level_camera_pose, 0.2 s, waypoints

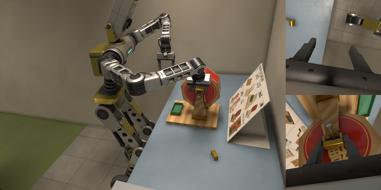R 240 594 1057, 17 87 47, -94 0 35, 46. L 96 610 1409, -2 100 1, -94 -2 34, 78. Base. Camera 808, -5 49 87, 99 11 0
R560648514517587547406500535046 L524653602498600501406498534078 B500500500

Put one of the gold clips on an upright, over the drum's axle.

R560648514518586547406500535069
